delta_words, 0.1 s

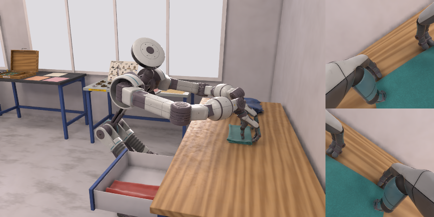R 575 753 1662, -9 100 2, 96 9 -26, 47, tips 21 24 154, 30 91 155, 6 92 155. L 634 753 1875, -9 100 3, -96 -9 26, 46, tips 21 -25 153, 30 -92 155, 6 -91 154. Base. Camera 1587, 0 31 95, 100 0 0

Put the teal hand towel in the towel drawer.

R down 3 open 1t500500500i500500499m500500500 L down 3 away 1 close 1t500501500m500499500 B500500500
